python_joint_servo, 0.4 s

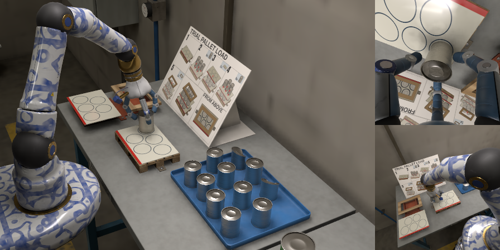R joints -48 27 -18 105 -5 43 -44, 476 227 92, 19 -10 -98, 17 98 -7, 63, tips 0 -40 146, 34 20 146, -34 20 146. Torso joints 536. Base. Camera -111 -1189 1048, 39 74 -55, 89 -46 1
arm.servo_j([-0.846, 0.469, -0.305, 1.839, -0.083, 0.750, -0.769])
arm.gripper.move(0.063)
arm.move_thumb(0.000, -0.040, 0.146)
arm.move_index(0.034, 0.020, 0.146)
arm.move_middle(-0.034, 0.020, 0.146)
torso.move(0.536)
base.move(0.000, 0.000, 0.000)

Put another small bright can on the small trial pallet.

arm.servo_j([-0.831, 0.391, -0.308, 1.786, -0.097, 0.874, -0.792])
